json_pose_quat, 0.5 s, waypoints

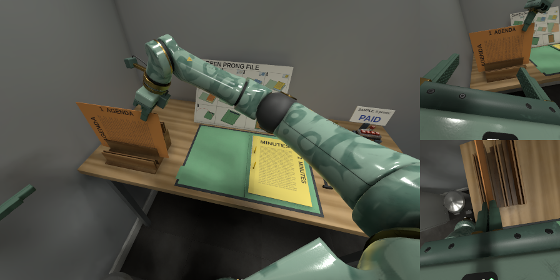R 607 7 228, 24 42 -87, 82 -56 -4, 1. L 487 321 233, 75 -65 -7, -63 -69 -35, 110. Base. Head -22 46. Camera 143 -29 547, 65 -26 -72, -37 -93 0
{"right": {"position": [0.607, 0.007, 0.228], "rotation": [0.136, -0.859, -0.446, -0.213], "gripper": 0.001}, "left": {"position": [0.487, 0.321, 0.233], "rotation": [0.122, 0.629, -0.373, 0.671], "gripper": 0.110}, "base": [0.000, 0.000, 0.000], "head": [-0.381, 0.799]}

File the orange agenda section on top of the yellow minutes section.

{"right": {"position": [0.595, -0.015, 0.282], "rotation": [0.159, -0.847, -0.440, -0.251], "gripper": 0.000}, "base": [0.000, 0.000, -0.001]}
